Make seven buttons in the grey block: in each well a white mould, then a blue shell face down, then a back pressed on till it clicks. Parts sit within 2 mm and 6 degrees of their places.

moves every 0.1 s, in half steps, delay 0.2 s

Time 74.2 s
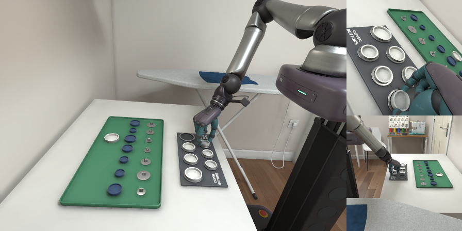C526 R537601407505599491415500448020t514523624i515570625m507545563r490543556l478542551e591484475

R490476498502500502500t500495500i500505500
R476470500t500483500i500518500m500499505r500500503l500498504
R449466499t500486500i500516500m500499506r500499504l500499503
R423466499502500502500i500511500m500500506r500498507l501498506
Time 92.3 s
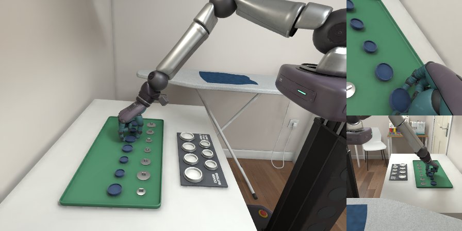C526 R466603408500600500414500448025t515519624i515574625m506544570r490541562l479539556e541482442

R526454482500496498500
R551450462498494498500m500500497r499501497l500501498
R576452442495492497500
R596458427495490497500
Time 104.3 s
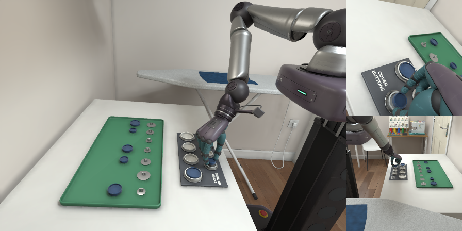C526 R537598377507599490419500441018t515523625i515568626m507545562r490543556l478542551e567490467

R432466466503496504500i500509500m500501507r500498507l501498506
R406470455505494503500i500501500m499500506r500499504l501499503
R387474446505494503500m499500505r500500504l500500502
R378480441505494505500m500499504r500500502l500500502e410450400
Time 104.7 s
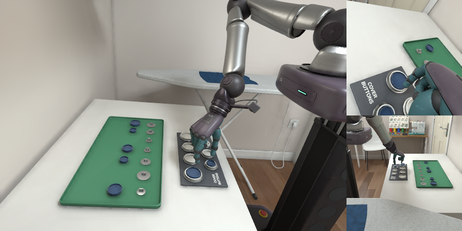C526 R530593374507599492420500440035t514513625i515581626m507545569r490541561l478540555e561484462

R374484438505494505500r500500502e418460395
R372486438505496505500r500500502
R372490438505494505500m500500501r500500502l500500502
R372496438505494505500
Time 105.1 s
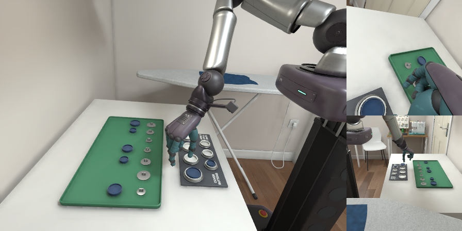C526 R510591365505600495422501437034t514513625i515580626m506544574r490541564l478539558e546475447

R372500438505494505500r500499501
R374504438505496505500
R378510441503496506500
R395514449503496506500
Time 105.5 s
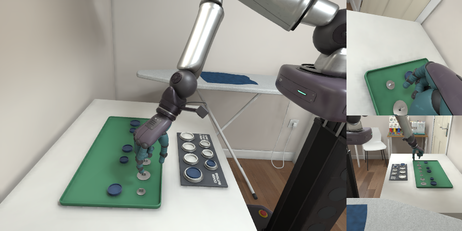C526 R488591355503600498424501435034t514513625i515580626m506544574r490541566l478540559e535469426

R415518460503496506500
R444520474
R467520485
R485514494
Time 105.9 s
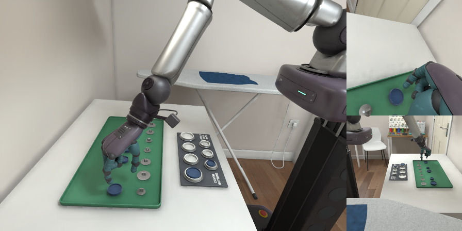C526 R471593347501600500426500433034t514513625i515580626m506544574r490540566l478540559e528471407

hold
hold
hold
hold
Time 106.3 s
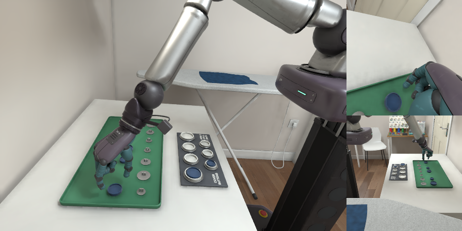C526 R468596346500600500426500433034t514513625i515580626m506544574r490540566l478540559e527474403

R500516500t500505500i500495500
R500534500
R500542500i500495500
R502538502t500505500i500494500
R502522502i500494500
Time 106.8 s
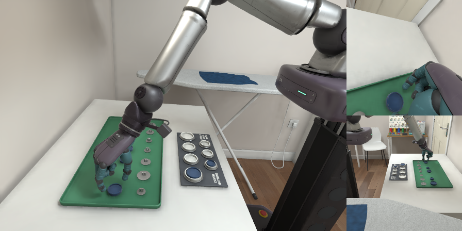C526 R468599346500600500426500433028t515516625i515576626m506544574r490540566l478540559e526476403

Rt500505500i500494500
Rt500505500i500494500
Rt500502499i500498499
Rt501506499i501494499m500500499r500500499l501500499
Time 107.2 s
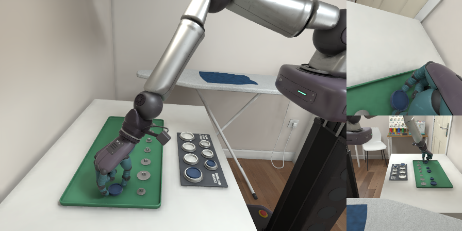C526 R468603346500600500426500433021t515521625i515570626m506544574r490540566l478540559e525481404

Rt501509498i501490498m500500497r500500497l501500497
hold
Rt501510498m500500497r500500497
R502500502m500500497r500500497l501500498
Rm500500497l501500498
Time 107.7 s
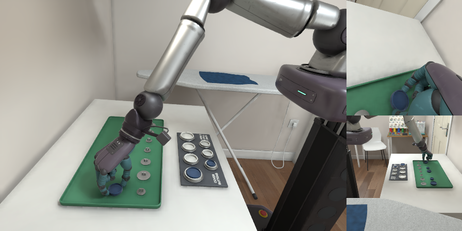C526 R468603346500600500426500433020t515521624i515569626m506544571r490540563l479540557e525481404

Rm500500497r500500497l500500498
R502498502t500509499m500500497r500500497l500500498
R502486500
R504472501m500500497r500501497l500501498
R516458512498502498500
R534450525498504498500t501509498m500500497l500501498
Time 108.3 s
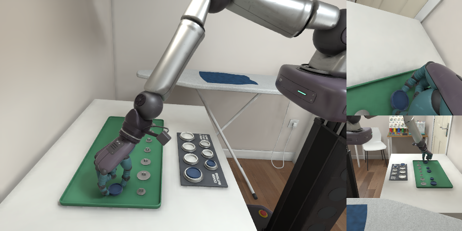C526 R468602346500600500426500433020t515522625i515569626m507544567r491540559l479540553e525480404

R559450546495506497500
R582454561495508495500i502490498m500501498r499501499l500501499
R599460570493510495500e548474622
R606466575493512495500e558484631
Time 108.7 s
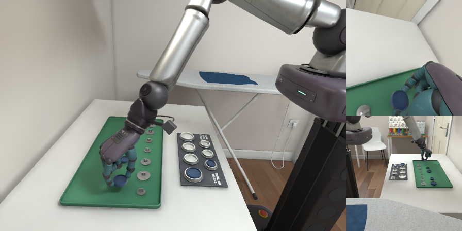C526 R472596349501600499425500434020t515522624i515569626m507544564r491541557l479541552e528474409

R608472577493512495500r500502499e566492634
R610476577493510495500e573498627
R610480577493510495500e578502616
R610486577493510495500e585506613
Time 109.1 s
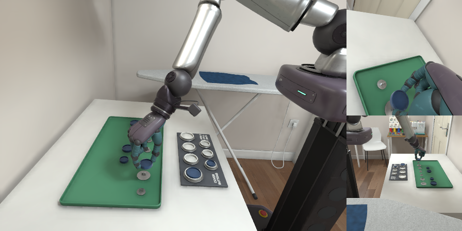C526 R491589362503600495420500439020t515522624i515569626m507545563r490542556l478542551e540470435

R610490575493510495500e593510608
R606496573493510495500e595514597
R595502565495510495500e589518582
R577508553495508495500e576520566
